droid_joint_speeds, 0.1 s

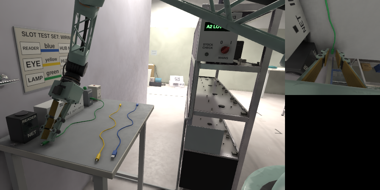R joints 36 61 84 -144 -60 35, 779 -325 35, 6 58 -81, -99 11 0, 30. Torso joints 189. Base. Camera 234 176 418, 24 -93 -29, -96 -27 4

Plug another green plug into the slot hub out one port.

[-0.01, 0.00, 0.03, 0.02, 0.03, -0.02, 0.83, 0.000, 0.000, 0.000, 0.00]
